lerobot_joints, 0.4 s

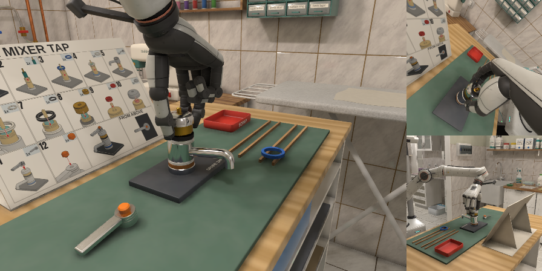R joints -45 41 51 -81 130 65, 602 357 121, 0 -1 -100, 34 -94 1, 53, tips 22 29 177, 34 103 178, 9 103 178, -14 57 94, -30 56 84. Torso joints 367. Camera 182 697 296, 68 -65 -35, -69 -72 -2
{"j1.pos": -44.9, "j2.pos": 41.0, "j3.pos": 51.1, "j4.pos": -81.1, "j5.pos": 130.0, "j6.pos": 64.7, "grip.pos": 39, "thumb_x.pos": 21.7, "thumb_y.pos": 28.8, "thumb_z.pos": 176.6, "index_x.pos": 33.6, "index_y.pos": 103.1, "index_z.pos": 178.0, "middle_x.pos": 9.0, "middle_y.pos": 103.3, "middle_z.pos": 177.8, "ring_x.pos": -13.6, "ring_y.pos": 56.7, "ring_z.pos": 93.5, "little_x.pos": -30.0, "little_y.pos": 55.6, "little_z.pos": 84.3, "t1.pos": 367.0}

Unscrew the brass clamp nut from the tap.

{"j1.pos": -44.9, "j2.pos": 40.2, "j3.pos": 52.3, "j4.pos": -79.9, "j5.pos": 127.9, "j6.pos": 64.7, "grip.pos": 30, "thumb_x.pos": 20.9, "thumb_y.pos": 32.8, "thumb_z.pos": 176.6, "index_x.pos": 33.6, "index_y.pos": 95.1, "index_z.pos": 178.0, "middle_x.pos": 8.9, "middle_y.pos": 95.6, "middle_z.pos": 177.8, "ring_x.pos": -13.7, "ring_y.pos": 56.5, "ring_z.pos": 93.1, "little_x.pos": -29.9, "little_y.pos": 55.6, "little_z.pos": 83.7, "t1.pos": 367.1}
